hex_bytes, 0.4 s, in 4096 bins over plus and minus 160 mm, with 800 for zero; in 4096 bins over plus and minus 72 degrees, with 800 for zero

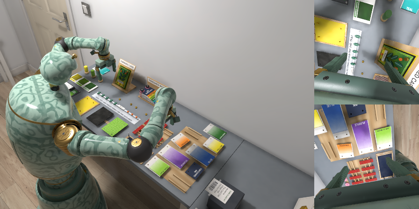R 37 929 852, 0 100 -1, -66 -1 -75, 110. L -312 937 1327, 0 100 1, 65 -1 76, 110. Base. Camera 1096, 0 67 74, 100 0 0

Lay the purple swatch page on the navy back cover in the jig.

8197EA9EA80880B80E29E800800800800800800000800800800
